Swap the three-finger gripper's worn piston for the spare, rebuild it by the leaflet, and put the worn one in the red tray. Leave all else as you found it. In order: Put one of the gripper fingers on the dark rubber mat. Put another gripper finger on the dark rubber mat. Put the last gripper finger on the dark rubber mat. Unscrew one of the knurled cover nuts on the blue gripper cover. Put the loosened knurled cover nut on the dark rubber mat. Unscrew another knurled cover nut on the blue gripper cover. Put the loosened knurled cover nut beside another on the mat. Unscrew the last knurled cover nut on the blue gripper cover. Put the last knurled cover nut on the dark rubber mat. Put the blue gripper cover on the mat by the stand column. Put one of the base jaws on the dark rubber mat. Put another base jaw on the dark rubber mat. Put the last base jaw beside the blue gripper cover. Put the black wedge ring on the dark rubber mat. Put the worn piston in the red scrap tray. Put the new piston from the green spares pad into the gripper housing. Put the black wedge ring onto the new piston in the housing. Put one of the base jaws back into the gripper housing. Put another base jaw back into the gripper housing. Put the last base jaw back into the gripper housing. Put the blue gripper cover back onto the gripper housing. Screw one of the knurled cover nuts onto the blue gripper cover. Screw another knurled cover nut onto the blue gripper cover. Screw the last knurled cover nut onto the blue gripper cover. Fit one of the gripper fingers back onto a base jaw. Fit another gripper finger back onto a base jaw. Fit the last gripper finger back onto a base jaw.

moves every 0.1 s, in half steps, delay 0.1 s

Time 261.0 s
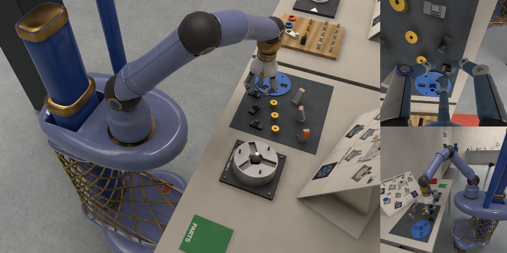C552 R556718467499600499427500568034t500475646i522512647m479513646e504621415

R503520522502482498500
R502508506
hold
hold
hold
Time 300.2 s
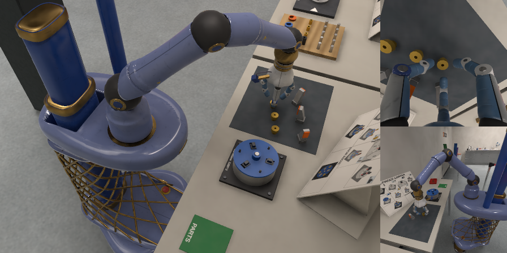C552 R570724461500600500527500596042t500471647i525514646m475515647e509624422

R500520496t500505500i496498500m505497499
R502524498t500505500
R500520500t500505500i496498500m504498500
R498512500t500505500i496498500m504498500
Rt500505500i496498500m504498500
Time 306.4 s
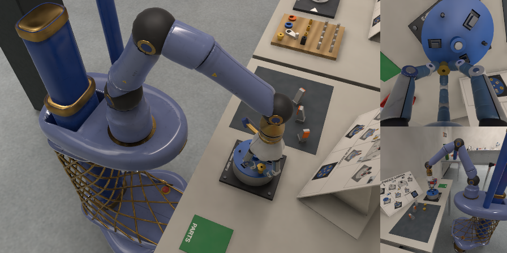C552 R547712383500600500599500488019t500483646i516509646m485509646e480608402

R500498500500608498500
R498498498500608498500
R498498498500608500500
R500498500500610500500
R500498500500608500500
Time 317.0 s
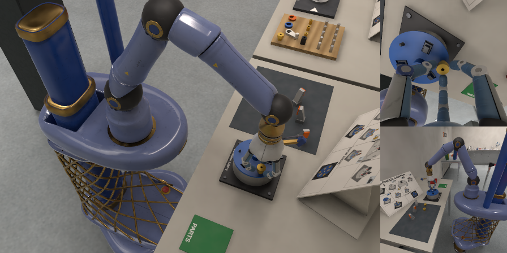C552 R547711383500600500479500402030t500476646i519512646m480511647e483607411

R500500500500382500500
R500500500500382500500i501500500m500501500
R502500500500382500500
R500500500500382500500
R500500500500382502500
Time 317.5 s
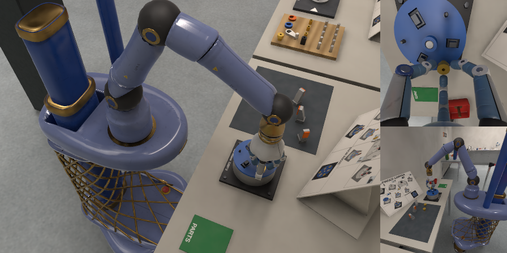C552 R547711383500600500579500438032t500476646i520512646m479512647e481607406

R500500502500382502500e491504474
R500500500502384500500
R500498500502384500500
R500500502500382500500
R500500500500382500500
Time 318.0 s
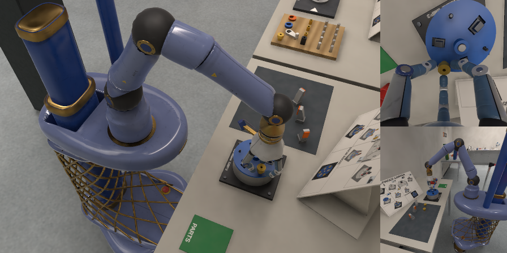C552 R547711383500600500590500544032t500476646i520512646m479512647e479608400

R500500500500384500500
R500500500500384500500
R500500500500384500500
R500498500500382500500
R500498500500384500500
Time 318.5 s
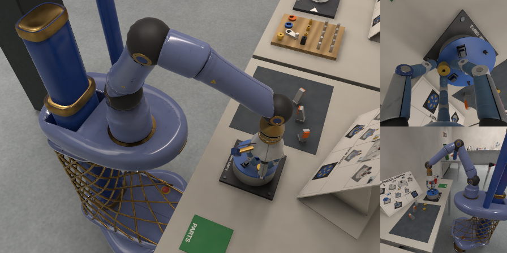C552 R547711383500600500500500600032t500476646i520512646m479512647e476610394

R500500502500382500500
R500500500500390500500
R500500500500432500500
R500500500500478498500
hold
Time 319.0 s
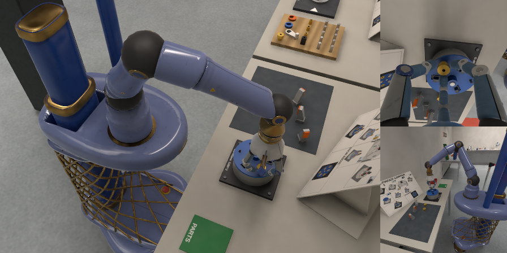C552 R547711383500600500432500573032t500476646i520512646m479512647e474613388

hold
R500500498500502500500t500502500i498499500m503498500
R500500500500504500500t500504500i496498500m505497500
R500500500500506500500
R500500500500508500500t500504500i496497500m505497499
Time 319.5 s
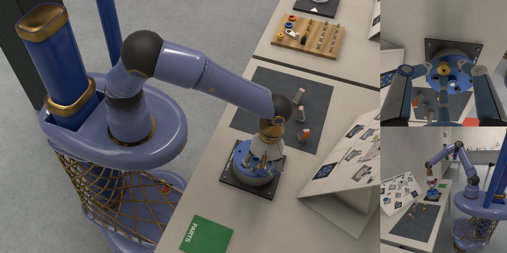C552 R547712383501600500434500575025t500479646i518511647m483510647e474612388

R500498500500518500500t500504500i496497500m501499499e500500500
R500498500500536500500t500504501i500499500
R498500498500570500500t500501499i497499498m504498498
R498500500500600502500t500505497i490496495m511493495
R498500500500614502500t500510494i484493492m516490492
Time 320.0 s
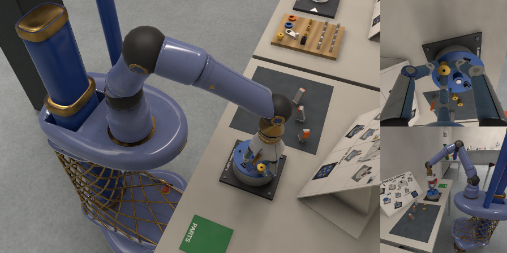C552 R547712383500600500479500598021t500481646i516508646m484510646e475611392

R500500500500616500500t500513494i484492492m517489491
R500498500500618500500m516488491
R500498498500618500500i484494493
R500500498500618500500t500511495i484495492
R498498498500616500500
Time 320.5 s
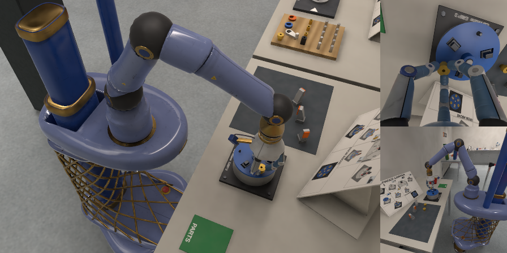C552 R547712383500600500579500562019t500483646i516507646m486510646e478609400

R500498498500616500500
R500500498500618500500i483495492m515487491
R498500498500618500500
R498498498500616500500e504498512
R498498496500618500500
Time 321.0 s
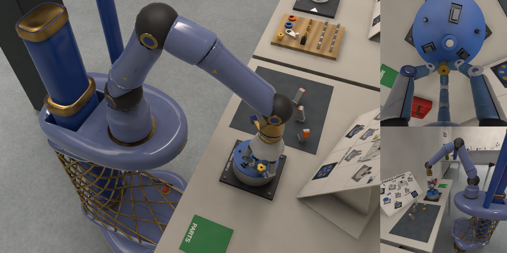C552 R547712383500600500595500467019t500482646i516508646m485510646e480608404

R498500496500618500500m514486491
R498500498500618500500
R498500498500618500500
R496500498500616500500t500512494i483497492
R496500498500616500500
